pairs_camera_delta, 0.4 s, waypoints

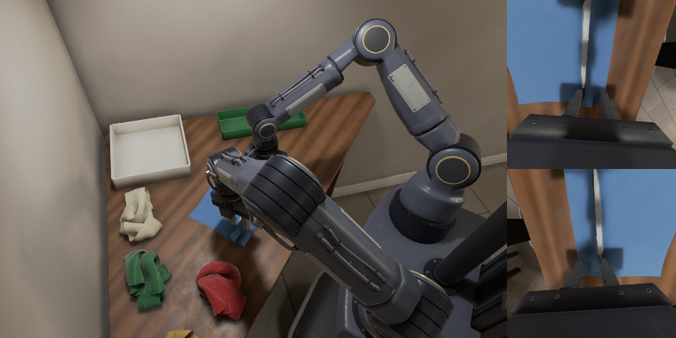R 44 35 1049, 10 68 73, -86 -31 41, 34. L -37 143 962, 10 68 73, 86 31 -41, 34. Base. Camera 889, 4 -62 -78

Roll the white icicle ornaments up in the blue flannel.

R: position x=-1 y=-1 z=+0 rotation rx=+0.5 ry=-0.7 rz=+0.6 | L: position x=+0 y=+0 z=+0 rotation rx=+0.5 ry=-0.7 rz=+0.5 | base forward=+0 left=+0 turn_left=+0.0
